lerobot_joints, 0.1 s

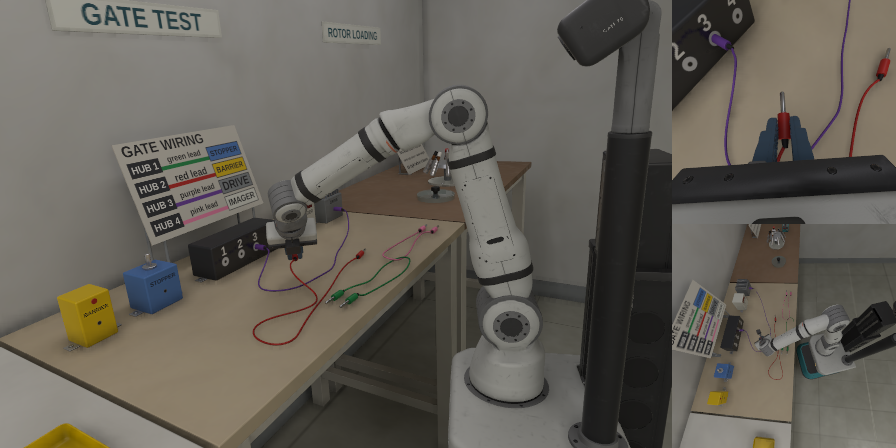R joints -2 8 112 -49 56 99, 544 -122 68, 23 -61 -76, -94 -35 0, 14. Torso joints 292. Base. Camera 144 885 463, 26 -92 -29, -96 -25 -8
{"j1.pos": -1.9, "j2.pos": 8.3, "j3.pos": 112.1, "j4.pos": -48.7, "j5.pos": 55.9, "j6.pos": 98.6, "grip.pos": 12, "t1.pos": 291.6, "forward.pos": 0.0, "left.pos": 0.0, "turn_left.pos": 0.0}

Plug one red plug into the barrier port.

{"j1.pos": -7.3, "j2.pos": 10.2, "j3.pos": 109.8, "j4.pos": -48.8, "j5.pos": 54.5, "j6.pos": 96.7, "grip.pos": 0, "t1.pos": 291.6, "forward.pos": 0.0, "left.pos": 0.0, "turn_left.pos": 0.0}
